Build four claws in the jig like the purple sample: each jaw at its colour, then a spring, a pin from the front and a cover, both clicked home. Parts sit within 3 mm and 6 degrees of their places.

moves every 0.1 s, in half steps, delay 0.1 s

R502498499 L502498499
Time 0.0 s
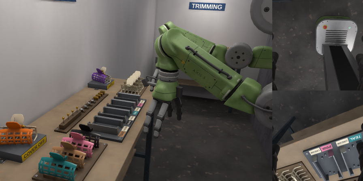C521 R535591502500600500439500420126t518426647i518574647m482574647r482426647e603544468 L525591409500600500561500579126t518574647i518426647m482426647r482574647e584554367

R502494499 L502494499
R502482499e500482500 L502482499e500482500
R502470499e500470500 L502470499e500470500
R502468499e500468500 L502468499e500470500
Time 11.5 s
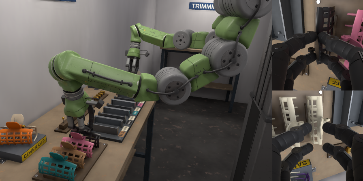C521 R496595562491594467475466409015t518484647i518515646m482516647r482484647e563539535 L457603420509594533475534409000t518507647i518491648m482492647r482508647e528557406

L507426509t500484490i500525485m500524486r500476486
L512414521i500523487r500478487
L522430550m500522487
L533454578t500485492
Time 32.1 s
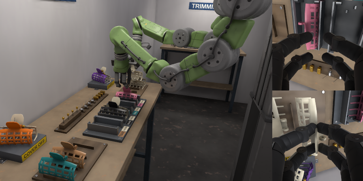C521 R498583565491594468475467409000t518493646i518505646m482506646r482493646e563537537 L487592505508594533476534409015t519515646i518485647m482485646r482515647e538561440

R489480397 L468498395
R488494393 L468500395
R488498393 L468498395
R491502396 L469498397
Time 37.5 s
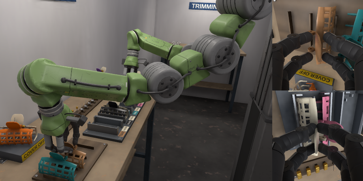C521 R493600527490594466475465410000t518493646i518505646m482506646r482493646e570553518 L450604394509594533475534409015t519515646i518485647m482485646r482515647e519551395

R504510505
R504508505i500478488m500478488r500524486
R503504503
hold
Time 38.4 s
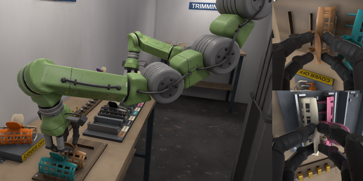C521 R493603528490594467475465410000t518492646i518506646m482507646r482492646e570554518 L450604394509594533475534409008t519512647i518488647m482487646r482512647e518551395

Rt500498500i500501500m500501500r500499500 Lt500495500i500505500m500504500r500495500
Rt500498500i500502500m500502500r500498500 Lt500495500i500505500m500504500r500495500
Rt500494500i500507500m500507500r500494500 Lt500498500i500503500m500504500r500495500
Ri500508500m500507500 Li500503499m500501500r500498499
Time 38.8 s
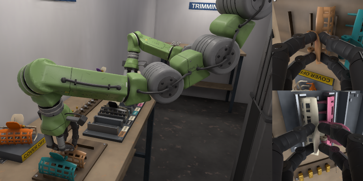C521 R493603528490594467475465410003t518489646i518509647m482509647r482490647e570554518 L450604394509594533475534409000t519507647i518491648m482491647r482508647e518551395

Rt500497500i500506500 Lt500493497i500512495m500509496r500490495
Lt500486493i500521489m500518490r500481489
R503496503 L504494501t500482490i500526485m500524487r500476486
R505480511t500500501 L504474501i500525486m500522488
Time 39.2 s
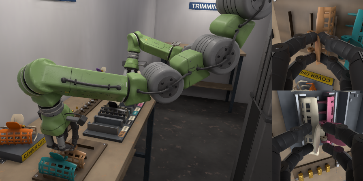C521 R493603528490594467475465410014t518485646i518515647m482515647r482485647e570554518 L450604394509594533475534409000t519506647i518493647m482492646r482506646e518551395

R508462523 L502448501t500484491i500524486
R511452530 L505422511
R511452540 L512412528
R514464558 L525428557
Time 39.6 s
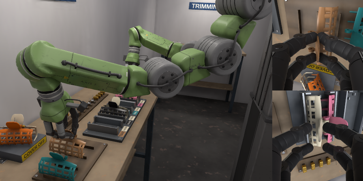C521 R495595533490594467475465410015t518485647i518516647m482515647r482485647e570551520 L450592395508594533475534409000t519506646i518493646m482493645r482506646e518548395

R516478579 L536454583
R516490593 L543478600
R516496601 L543492606
R517498603 L542500604
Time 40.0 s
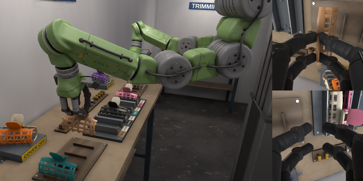C521 R498591550490594466475465410015t518485647i518516647m482515647r482485647e568545527 L458583413508594533475534409000t519506646i518493646m482493645r482506646e525544402

R517498603502500499500 L542500604
R518496601 L542500603
R518496599 L542502598
R517500595502500499500 L537516585
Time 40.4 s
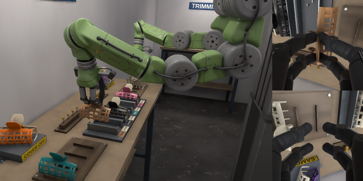C521 R501591572491594466475465410015t518485647i518516647m482515647r482485647e564540539 L466584435508594532475533409000t519506646i518493646m482493645r482506646e533548411

R514506585 L529530567
R510516557 L517540539
R504524530e493494521 L509540516
R502516508 L502526501
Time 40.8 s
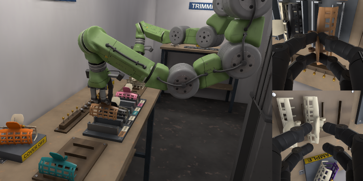C521 R504594588491594466475465410015t518485647i518516647m482515647r482485647e561535551 L471590448509594532475534409000t519506646i518493646m482493645r482506646e538556416

hold
hold
L503498497
hold
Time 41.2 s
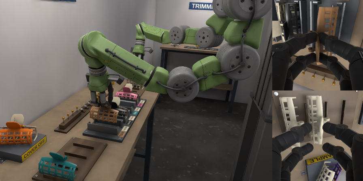C521 R504595589491594467475466410015t518485647i518516647m482515647r482485647e560535551 L471593447509594533475534409000t519506646i518493646m482493645r482506646e538559416

R502500499
L501500498
L501500496
hold
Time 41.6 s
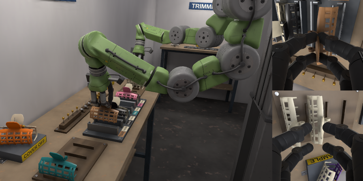C521 R504595589491594467475466410015t518485647i518516647m482515647r482485647e560535551 L471593448509594533475534409000t519506646i518493646m482493645r482506646e538559416

hold
Lr500478488
hold
R500504494 L501504496
R499512488500498500500 L500514494
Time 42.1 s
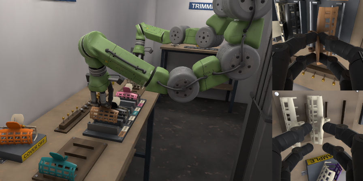C521 R504595589491594467475466410015t518485647i518516647m482515647r482485647e560535551 L471593447509594533475534409000t519506646i518493646m482493645r482506646e538559416

R497518482 L500520494
R497518482 L500520494
R498518486 L501516496
R499516488 L501514498
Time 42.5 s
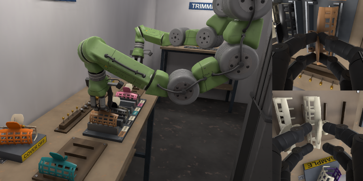C521 R503599586491594467476466409015t518485647i518516647m482515647r482485647e560537550 L471597446509594533475534409000t519506646i518493646m482493645r482506646e538561415

R501518487 L501514498
R501518487 L501514498
R499512490 L501512498
L501512496
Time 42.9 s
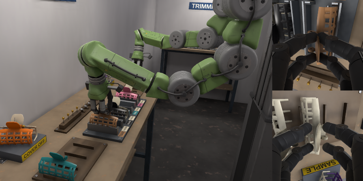C521 R502603584491594467475466409015t518485647i518516647m482515647r482485647e561540548 L471600446509594533475534409000t519506646i518493646m482493645r482506646e539563415

L503510495
L502508493
L500508494
L501504496
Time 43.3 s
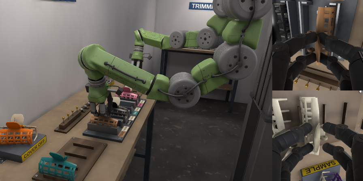C521 R502604584491594467476466409015t518485647i518516647m482515647r482485647e561541548 L471603446509594533475534409000t519506646i518493646m482493645r482506646e539564415

hold
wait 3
R503498495
hold
R501496496
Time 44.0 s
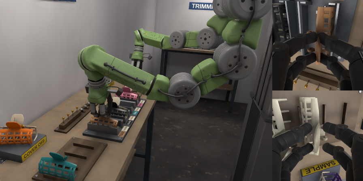C521 R502604583491594467476466409015t518485647i518516647m482515647r482485647e561541548 L471603446509594533475534409000t519506646i518493646m482493645r482506646e539564415

hold
hold
Rt500504500i500497500m500497500r500503500 Lt500488494i500519490m500517492r500483492
Rt500506500i500495500m500495500r500505500 Lt500496498i500507497m500506498r500494498
Rt500506500i500495500m500495500r500505500 Lt500501500i500499500m500499500r500501500
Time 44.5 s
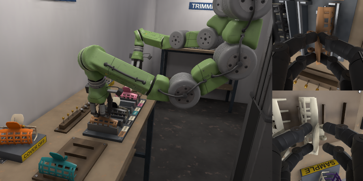C521 R502604583491594467476466409013t518486647i518515647m482515647r482485647e561541548 L471603446509594533475534409000t519506646i518493646m482493645r482506646e539564415

Rt500506500i500495500m500495500r500505500 Lt500501500i500499500m500499500
Rt500506500i500495500m500495500r500505500 Lt500501500i500498500m500498500r500501500
Ri500495500m500495500r500505500 Lt500502500i500498500m500498500r500502500
Rt500502499i500498499m500499499r500501499 Lt500506500i500494500m500494500r500506500
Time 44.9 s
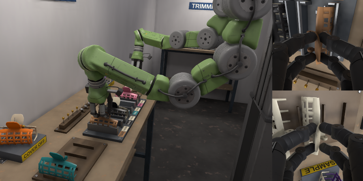C521 R502604583491594467476466409001t518493647i518510647m482509647r482491647e561541548 L471603446509594533475534409001t519508647i518491647m482491646r482508647e539564415

Rt500508496i500489495m500490495r500510495 Lt500507500i500494500m500493500r500507500
Rt500514492i500480489m500482490r500518490 Lm500495501
Rt500518490i500475486m500477487r500524487 Li500498500m500499501
R501494498t500517491r500522488 L501496498
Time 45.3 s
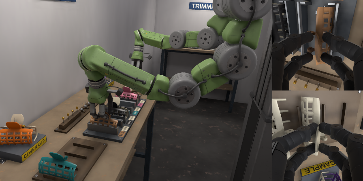C521 R502604583491594467476466409000t518495647i518509646m482507646r482493646e561541548 L471603446509594533475534409014t519515647i518485647m482484646r482514647e539564415

R501474498t500516491 L499478488m500501500
R503448497 L495460476
R503420497 L493452467
R503402495 L490452457
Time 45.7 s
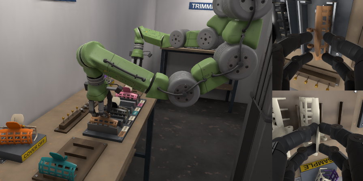C521 R502598583491594467476466409000t518495646i518508646m482507646r482494646e561539547 L470599444509594533475534409015t519515647i518484647m482485647r482515647e538562414

R499396482 L482464438
R493406460 L475480420
R486436429 L469492407
R481470404 L465496400
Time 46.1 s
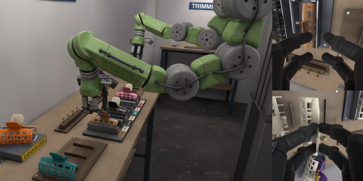C521 R501578580491594467476466409000t518495646i518508646m482507646r482494646e561529545 L466591431509594533475534409015t519515647i518484647m482485647r482515647e534555410

R477490390 L465498398
R477496388 L465496398
R478500388e506518446 L467496399
R479500390 L468496401
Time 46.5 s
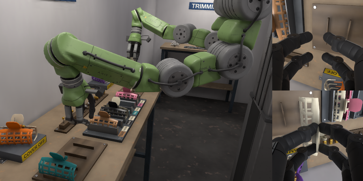C521 R496574558491594468475466409000t518495646i518508646m482507646r482494646e563532534 L458591410509594534475535410015t519515647i518484647m482485647r482515647e527549402

R480498391 L466498404
R480500391 L466498402
R480500391 L467500405
R480498391 L472504415
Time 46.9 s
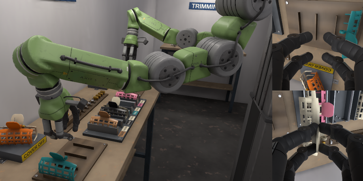C521 R491574534491594468475466409000t518495646i518508646m482507646r482494646e564537523 L450591389510594534475535410015t519515647i518484647m482485647r482515647e517542392

R480498393 L482514443
R480498393 L489524470
R481500395 L497518490
R479500396
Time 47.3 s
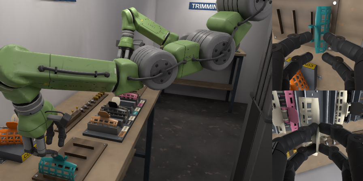C521 R486574511491594468475466409000t518495646i518508646m482507646r482494646e562542515 L445594375510594534475535410015t519515647i518484647m482485647r482515647e511538384

R479498396e479508462
R480498393e479504462
R480498393
R480498393
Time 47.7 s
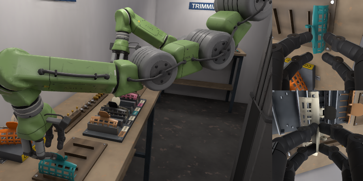C521 R481574488492594467475466409000t518495646i518508646m482507646r482494646e558544506 L445595375509594533475534409015t519515647i518484647m482485647r482515647e511539384

R478496394
R479500398
R484516413
R488532435
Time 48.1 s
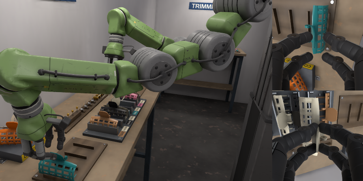C521 R476575464492594468475466409000t518495646i518508646m482507646r482494646e552544497 L445595375509594533475534409015t519515647i518484647m482485647r482515647e511539384

R494542464
R499542488
R502528501
hold
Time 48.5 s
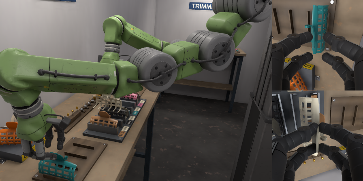C521 R473583454492594467475466409000t518495646i518508646m482507646r482494646e551547493 L445595375509594533475534409015t519515647i518484647m482485647r482515647e511539384

hold
hold
hold
hold
R501498504 L505496503
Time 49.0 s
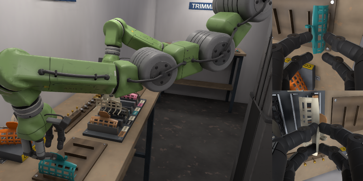C521 R474584454491594467476466409000t518495646i518508646m482507646r482494646e551548493 L445595375509594533475534409015t519515647i518484647m482485647r482515647e511539384

R502498506 L505496505
hold
hold
Ri500475486m500478489r500520489
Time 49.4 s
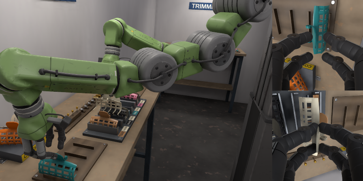C521 R473584455491594467476466409000t518495646i518508646m482507646r482494646e551548493 L445595375509594533475534409015t519515647i518484647m482485647r482515647e511539384

hold
R502504501 L504502505
R505512503500498500500 L505510509
R505520503501496502500 L506518513
R503526503 L506520515
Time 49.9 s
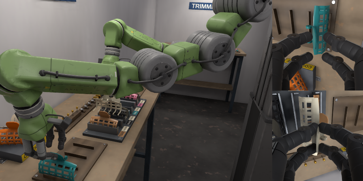C521 R473585455491594467476466409000t518495646i518508646m482507646r482494646e551549494 L445596376509594533475534409015t519515647i518484647m482485647r482515647e511540385

R502528501 L506518515
R502528501 L506516513
R504530501 L506516513
R504528501 L505516511
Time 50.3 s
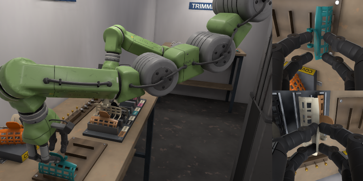C521 R473592455491594467477466409000t518495646i518508646m482507646r482494646e552551494 L446601378509594533475534409015t519515647i518484647m482485647r482515647e512543386

R502522501 L505512509
hold
R503500503 L505500503
hold
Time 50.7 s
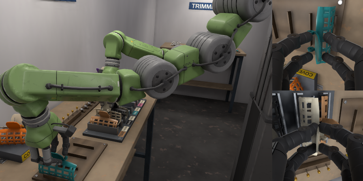C521 R473596455491594467477466409000t518495646i518508646m482507646r482494646e553553494 L446604380509594533475534409015t519515647i518484647m482485647r482515647e513545387

hold
R502504501
R502512501
R502514501499498498500
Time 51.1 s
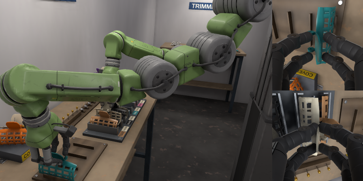C521 R473597455491594467477466409000t518495646i518508646m482507646r482494646e553553494 L446604380509594533475534409015t519515647i518484647m482485647r482515647e513545387

R502512501
R502512501
R505514503
R505510505
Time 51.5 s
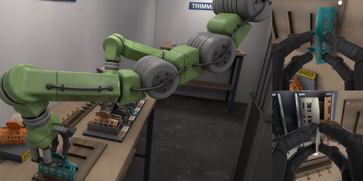C521 R473600455492594467478466409000t518495646i518508646m482507646r482494646e553554494 L446604380509594533475534409015t519515647i518484647m482485647r482515647e513545387

R504508505
R504508505
R504508505
hold
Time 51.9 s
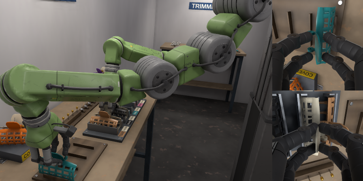C521 R474602456492594467478466409000t518495646i518508646m482507646r482494646e553555494 L446604380509594533475534409015t519515647i518484647m482485647r482515647e513545387

R503502503
hold
hold
Rt500509496i500487494m500488495r500510496 Lt500495500i500506500m500506500r500495500
Rt500499500i500499500m500499500r500501500
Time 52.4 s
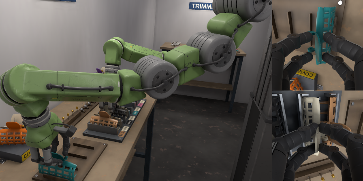C521 R474603456492594466478466409000t518495646i518508646m482507646r482494646e553555495 L446604380509594533475534409015t519515647i518484647m482485647r482515647e513545387

Ri500501500m500501500r500499500 Lt500495500i500506500m500506500r500494500
Rt500499500i500501500m500501500r500499500 Lt500495500i500506500m500506500r500494500
Rt500498499i500502499m500502499r500498499 Lt500495500i500506500m500506500r500494500
Rt500497500i500502500m500502500r500497500 Lt500495500r500495500
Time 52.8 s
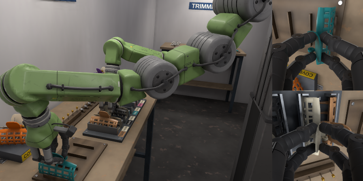C521 R474603456492594467478466409001t518493647i518510646m482509647r482492646e553555495 L446604380509594533475534409002t519509647i518491647m482491647r482509647e513545387

Rt500492500i500507500m500507500r500493500 Lt500496498i500507497m500507497r500493497
Rt500492500r500493500 Lt500490494i500516491m500516491r500484491
Rt500492500i500503500m500504500r500493500 Lt500485491i500525485m500525485r500476486
R502500501r500495500 Lt500484491m500525485r500476486
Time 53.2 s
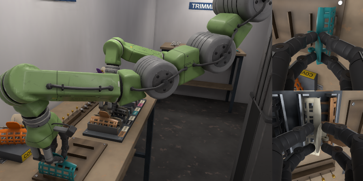C521 R474603456492594467478466409012t518487646i518515646m482514646r482487646e553555494 L446604380509594533475534409000t519508647i518493647m482493647r482507647e513545387

R505490509t500496501r500497501 L502484501m500524486
R508470521t500498501r500500501 L502462501
R511454532t500505498i500493497m500492497r500506498 L503436503
R513448540t500512496i500485494m500484494r500515494 L505412503
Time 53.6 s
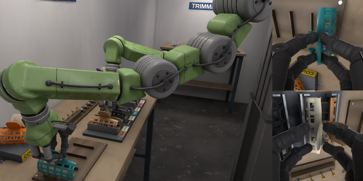C521 R474600458492594467478466409017t518482647i518516646m482515646r482483646e554554495 L446601380509594533475534409000t519507646i518494646m482494646r482507646e513544387

R516456556t500517493i500478490m500478490r500522490 L507400509
R520472577t500497502i500506503m500507503r500495503 L509398518
R523488595r500491504 L516416541
R525496603 L527448573
